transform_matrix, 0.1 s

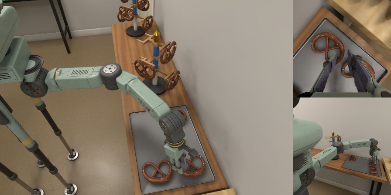R 799 -446 69, 17 -22 -96, -78 -63 0, 31. Base. Camera 599 -762 871, 12 66 -74, 98 -19 0
matrix: 0.607 -0.775 0.174 0.799 -0.744 -0.631 -0.219 -0.446 0.279 0.003 -0.960 0.069; gripper: 0.031
base: 0.000 0.000 0.000

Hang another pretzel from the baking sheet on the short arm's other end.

matrix: 0.607 -0.776 0.175 0.803 -0.746 -0.631 -0.211 -0.449 0.274 -0.003 -0.962 0.049
